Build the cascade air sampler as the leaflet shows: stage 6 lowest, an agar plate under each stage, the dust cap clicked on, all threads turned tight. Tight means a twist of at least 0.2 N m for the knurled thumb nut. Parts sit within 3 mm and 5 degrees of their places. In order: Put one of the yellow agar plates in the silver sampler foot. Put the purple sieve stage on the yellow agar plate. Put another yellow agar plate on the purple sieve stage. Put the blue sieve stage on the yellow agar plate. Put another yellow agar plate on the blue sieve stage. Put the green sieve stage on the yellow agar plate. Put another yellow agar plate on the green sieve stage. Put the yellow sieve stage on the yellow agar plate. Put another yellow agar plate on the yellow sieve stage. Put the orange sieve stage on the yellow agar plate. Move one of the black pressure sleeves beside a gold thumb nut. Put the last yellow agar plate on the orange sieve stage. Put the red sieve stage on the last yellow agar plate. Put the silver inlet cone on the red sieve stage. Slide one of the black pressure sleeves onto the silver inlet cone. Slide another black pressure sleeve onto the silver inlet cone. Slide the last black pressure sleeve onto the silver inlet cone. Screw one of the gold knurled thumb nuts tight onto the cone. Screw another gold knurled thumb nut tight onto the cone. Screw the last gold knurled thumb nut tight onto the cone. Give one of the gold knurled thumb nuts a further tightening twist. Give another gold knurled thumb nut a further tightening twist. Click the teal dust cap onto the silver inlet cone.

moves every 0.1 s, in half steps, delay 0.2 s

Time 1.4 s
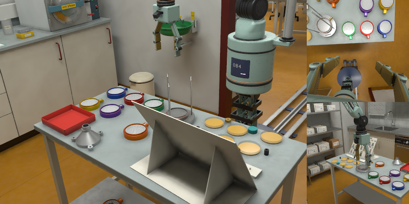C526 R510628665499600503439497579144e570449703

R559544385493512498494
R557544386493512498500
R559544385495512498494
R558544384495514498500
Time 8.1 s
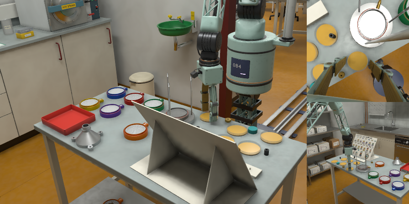C526 R552679587500600500482500598092e577489633

hold
R500500500500500500494
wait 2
R500484500
R500466500
R500442500
R500426500
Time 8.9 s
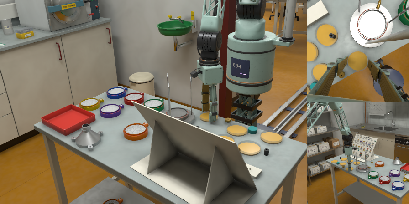C526 R552678587500600500482500598086e577488634

R500400500
R500378500
R500368500
R496368500502498499500
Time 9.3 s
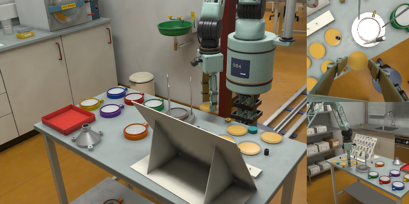C526 R552663587500600499482500598086e581478642

R483372500502484499500
R466374500504466499500
R446384499504446499500
R427400500502434499500
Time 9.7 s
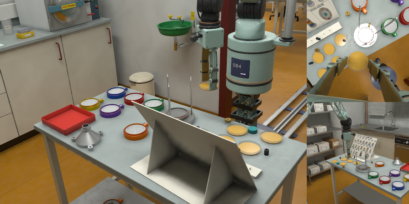C526 R551636588499600499477501597086e589463657

R400436502502430499500
R381472503502432499500
R379520501500436500500
R392556503501442502500
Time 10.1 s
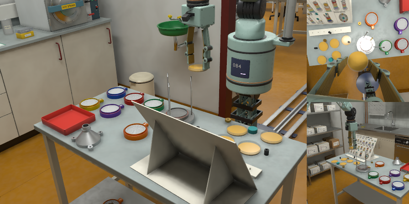C526 R540617588500600499444500583087e587458666

R428596502498464505500
R464622501498486507500
R489634500498498507500
R498634501
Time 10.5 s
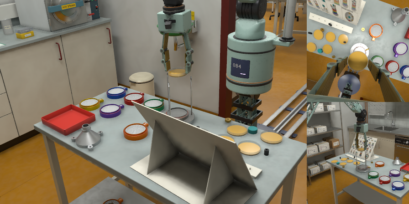C526 R516624588503600501413502550086e572468661

R500628500
R503616501
R503588501
R500564500
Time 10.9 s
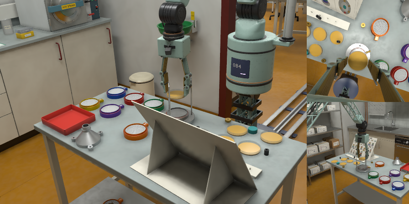C526 R515651588501600501413500549086e564480651

R500544500
R501532502
R501518502
hold
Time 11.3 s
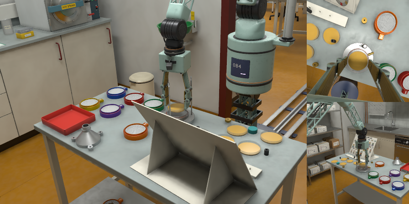C526 R515664588500600500413500549086e559488645

R500500500
hold
hold
R500506500
R500512500
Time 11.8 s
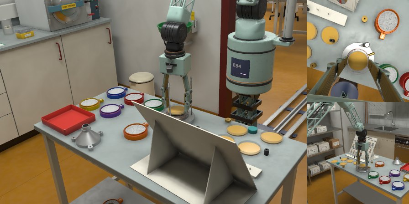C526 R515668589500600500413500549086e559489645

R500516500500498500500
R500514500
hold
hold
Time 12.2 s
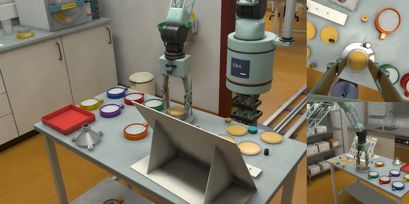C526 R515669589500600500413500549086e558490644

hold
R500502500500500500515
hold
hold
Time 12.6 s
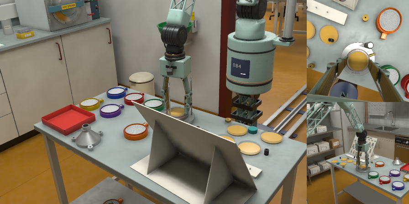C526 R515670589500600500413500548086e558491643

hold
hold
hold
R500482500
R500458500
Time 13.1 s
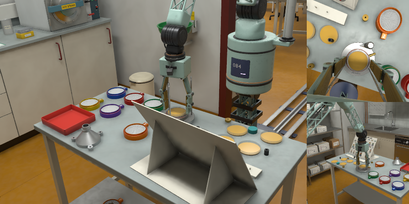C526 R515671589500600500413500548102e558491643

R500418500
R500392500
R500372500
R498368501
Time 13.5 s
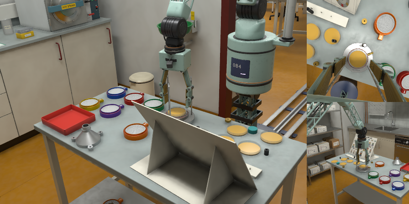C526 R515660588499600500413500548102e561486647

R486372503
R469386508501502497505
R432442519501508497500
R398504530501514497508
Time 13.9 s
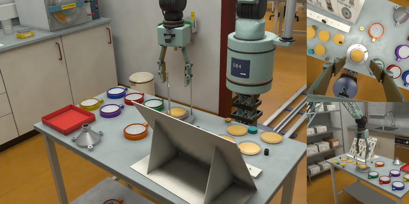C526 R513633589499600499412499548102e569472658

R379550537503514497500
R377558536502514499503
R381558537501514502500
R381558537500514504504
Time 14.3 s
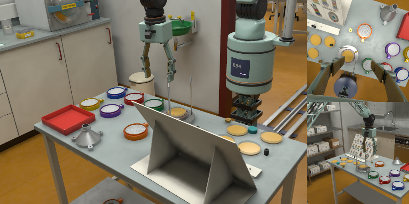C526 R493633595501600500417501555112e559475662

R380560539500514504500
R381560537500512504503
R381560537500512504500
R381560537500514504504
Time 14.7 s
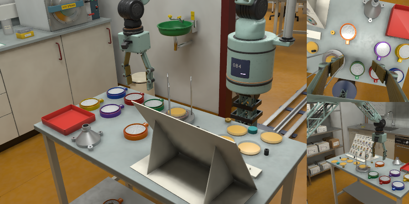C526 R470645602502600500423501563119e542487662

R379560537500514504500
R383562536500514504500
R403564531498512507500
R426562524498508507500
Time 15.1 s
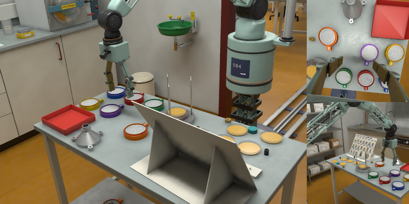C526 R446656610503600501429502570124e526503665

R456552515
R479538506500502506503
R494520502500500504503
R499506498500500504503
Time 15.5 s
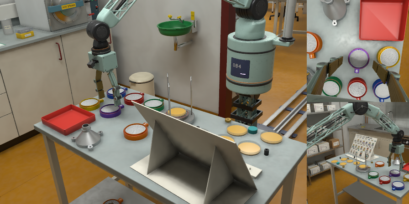C526 R433668614502600500432501573124e515517667

R498502501
hold
hold
hold
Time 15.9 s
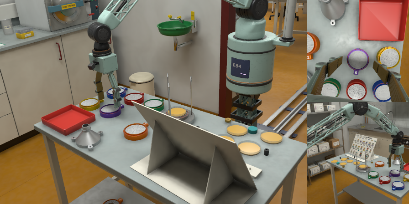C526 R432669614500600500432500574127e514518666

hold
R501516502500502500500
R501530502
R501544502500502500500
R500542500
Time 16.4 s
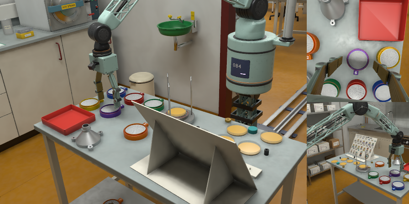C526 R432670614500600500433500574127e514518666

R500534500
R500524500500500500474
hold
hold
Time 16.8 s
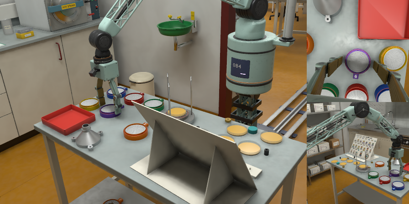C526 R432678614500600500433500575127e512523665

R500500500
hold
hold
hold
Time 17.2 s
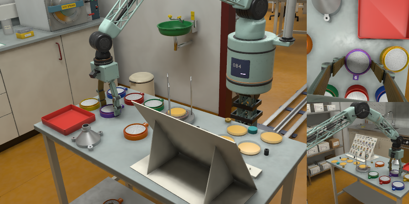C526 R432680614500600500433500575107e512524665

hold
R500484500
R502464499
R510436498
R523418493500498500500
R552408485502494499500
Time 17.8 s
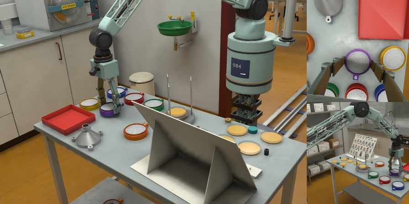C526 R433675614500600500433500575107e513522665

R581402476502490499500
R599404469501488497500
R603406467503486497500
R604408469502486495500
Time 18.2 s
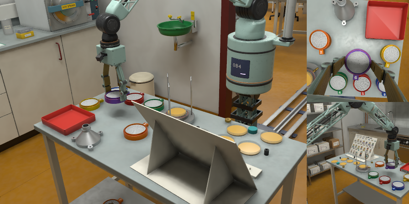C526 R445657611498600499430499571107e523506666

R606408468502486495500
R606408468502488495500
R605408466502488495500
R605412466502486495500
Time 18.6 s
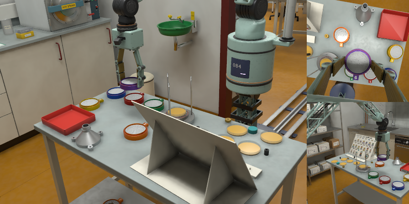C526 R466638604497600499423499564107e540487666

R607412466502486495500
R612424464502486495500
R619440463502486495500
R624478461500486496500
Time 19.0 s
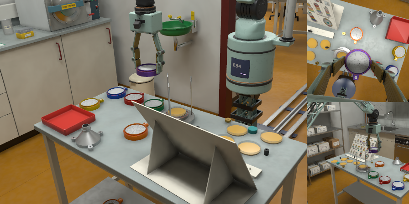C526 R487620597498600499418498557107e557472667

R619518463500488496500
R584576472
R542616486
R513642495
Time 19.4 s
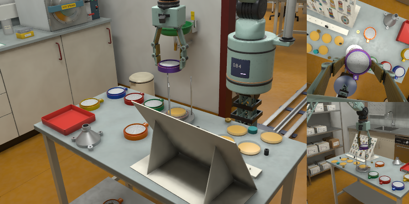C526 R511618589498600500413498549107e572465665

R504642499499498496500
R500634500
R498624501
R501600502
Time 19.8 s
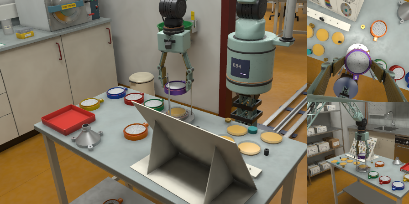C526 R515645588501600501413500548107e567475654

R500574500
R501548502
R501532502
R500518500
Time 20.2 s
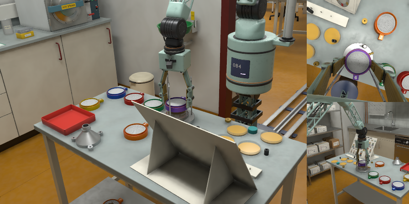C526 R515664588500600500412500548107e560486646

hold
hold
hold
R500504500500502500500
R499508503
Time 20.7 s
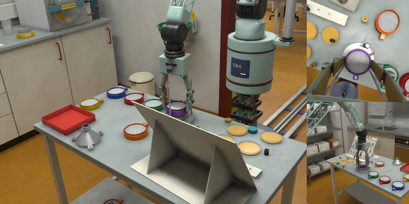C526 R515667588500600500412500548107e559489645

R498512501500502500500
R500512500
R500512500
R500510500
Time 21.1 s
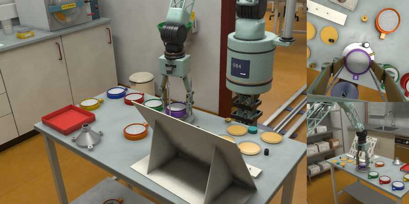C526 R514669589500600500413500550107e558490644

hold
hold
hold
R500500500500500500515
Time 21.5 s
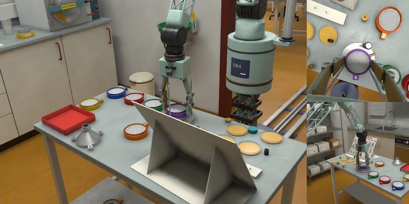C526 R514671588500600500413500550107e558491643

hold
hold
hold
hold
hold
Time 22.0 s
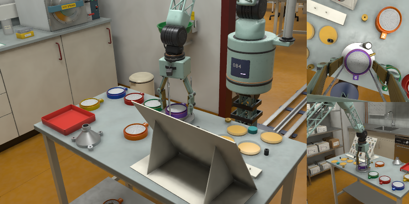C526 R514671588500600500413500550122e558491643

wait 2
R501482502
R501456502
R500416500
R499388498
R500368500
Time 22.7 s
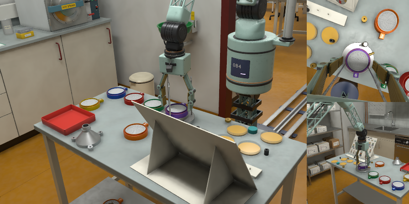C526 R515665589500600500413500550122e559489645

R502364499
R508368488502498499500
R522378472502494499496
R547424444504484499500
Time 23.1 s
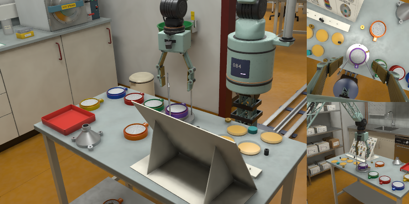C526 R515639589499600499413500550122e567474655

R570478415503474497493
R581532398504466499500
R580558401502462499497
R577572409497464499500
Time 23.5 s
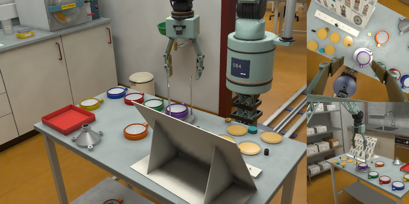C526 R525626576500600500407499538115e576469656

R573582412497466497497
R572584413497466499500
R572586413496466500496
R572586413496466500500
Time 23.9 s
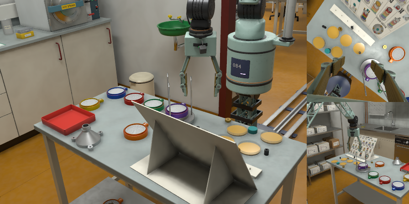C526 R540641557500600502401500513109e582480639

R569584418496466500500
R561582430496472500500
R546578446496478500500
R527560468
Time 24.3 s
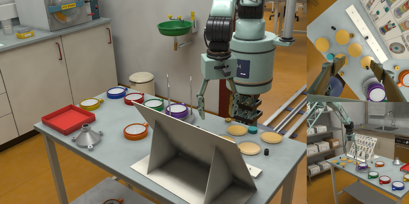C526 R555658540499600502401500489105e587494623

R511544485495496498500
R503520497
hold
hold
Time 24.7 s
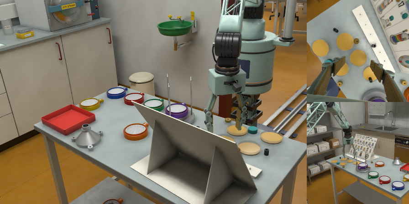C526 R559668534500600501402500482105e590504615

hold
R499516498
R499530496
R497542497
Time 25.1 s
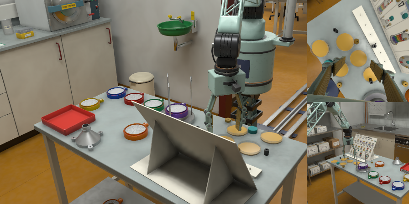C526 R559669534500600500402500482105e589504615

R497540499
R500534500
R500524500498500501476
R500510500
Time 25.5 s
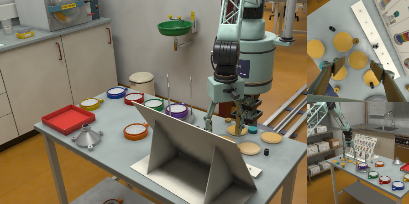C526 R559677534500600501402501482105e588509613

hold
hold
hold
hold
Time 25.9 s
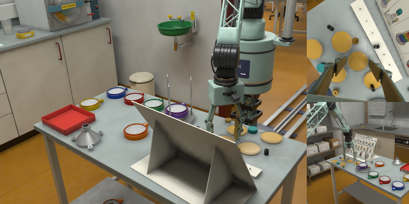C526 R559679534500600500402500482089e588510612

hold
R500500500500500500494
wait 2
R500484500
R500466500
R498442505
R490430512502502499500
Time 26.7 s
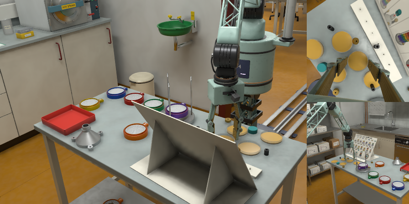C526 R559677534500600500402500482086e588510612

R472416534502512499500
R454406554502522499500
R441404570502528499500
R438406573504530499500
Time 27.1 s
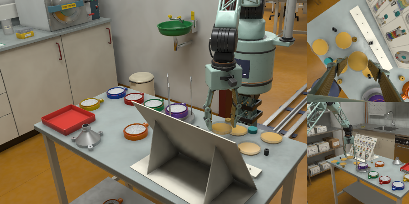C526 R556662538499600499401499488086e588500618

R437410575504530499500
R437410575504530499500
R437410575504528499500
R435410576504530500500
